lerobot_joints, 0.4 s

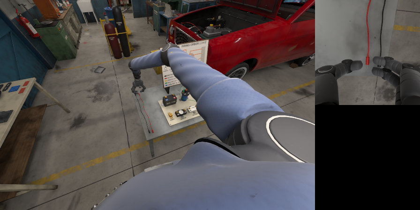R joints 83 15 -124 48 -55 19 45, 984 -209 862, 1 5 -100, 8 100 6, 23, tips 0 -24 159, 15 22 160, -15 22 160. Torso joints 913. Base. Camera 128 -38 1722, 55 -26 -79, -43 -90 0
{"j1.pos": 82.8, "j2.pos": 15.2, "j3.pos": -124.0, "j4.pos": 47.9, "j5.pos": -54.8, "j6.pos": 19.3, "j7.pos": 45.5, "grip.pos": 15, "thumb_x.pos": 0.0, "thumb_y.pos": -23.6, "thumb_z.pos": 159.1, "index_x.pos": 15.2, "index_y.pos": 21.7, "index_z.pos": 159.9, "middle_x.pos": -15.2, "middle_y.pos": 22.0, "middle_z.pos": 160.0, "t1.pos": 913.2, "forward.pos": 0.0, "left.pos": 0.0, "turn_left.pos": 0.0}

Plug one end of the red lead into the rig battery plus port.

{"j1.pos": 79.5, "j2.pos": 13.3, "j3.pos": -124.5, "j4.pos": 43.7, "j5.pos": -53.5, "j6.pos": 19.4, "j7.pos": 44.0, "grip.pos": 15, "thumb_x.pos": 0.0, "thumb_y.pos": -24.4, "thumb_z.pos": 159.8, "index_x.pos": 15.2, "index_y.pos": 22.2, "index_z.pos": 160.1, "middle_x.pos": -15.2, "middle_y.pos": 22.4, "middle_z.pos": 160.0, "t1.pos": 913.3, "forward.pos": 0.0, "left.pos": 0.0, "turn_left.pos": 0.0}
